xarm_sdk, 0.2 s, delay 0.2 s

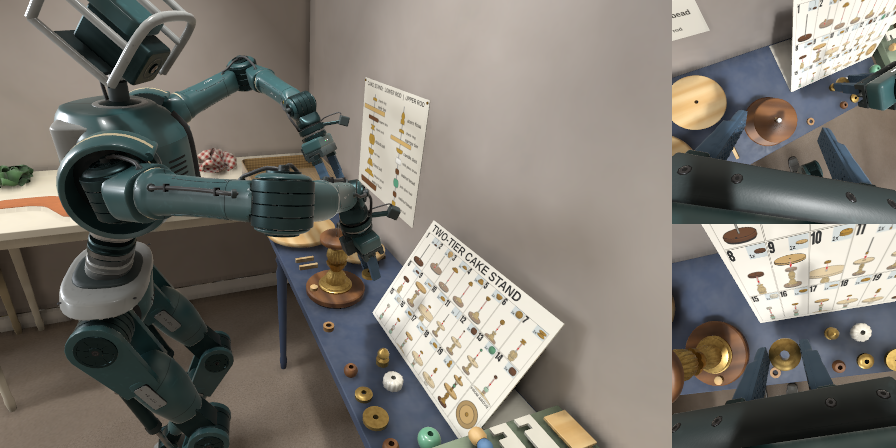R 532 -164 199, 33 7 -94, 17 -99 -1, 37. L 495 49 336, 37 -33 -87, -52 -85 10, 86. Base. Camera 230 -950 735, 24 86 -45, 97 -24 4
right.set_servo_cartesian([532.4, -164.2, 199.0, -179.3, -19.7, 9.5])
right.set_gripper_position(284)
left.set_servo_cartesian([494.8, 49.0, 336.0, 173.1, -29.2, -28.2])
left.set_gripper_position(663)
base.move(0.0, 0.0, 0.0)

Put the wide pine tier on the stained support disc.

right.set_servo_cartesian([504.5, -96.0, 244.5, -179.0, -20.2, 22.0])
right.set_gripper_position(192)
left.set_servo_cartesian([463.3, 105.2, 304.7, 144.0, -31.5, -8.5])
left.set_gripper_position(261)
base.move(-0.1, 0.0, 0.0)
